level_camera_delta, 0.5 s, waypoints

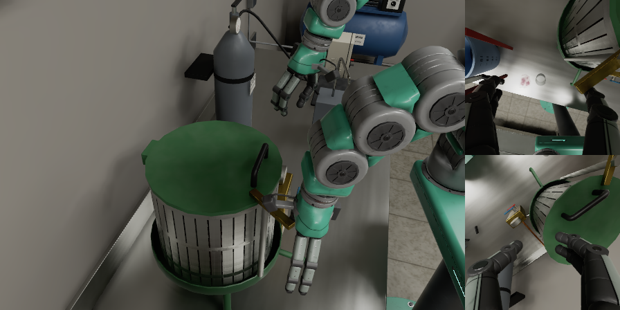R 134 505 760, -25 97 -5, -74 -22 -64, 52, tips 0 -41 146, 12 28 147, -12 28 147. L 117 596 426, -13 99 2, 8 -1 100, 126, tips 0 76 145, 12 -74 147, -12 -74 147. Camera 1685, 0 65 76, 100 0 0

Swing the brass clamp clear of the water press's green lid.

R472510429492543512478t500517498i500488498m500488498 L474500482501502509494t500498501
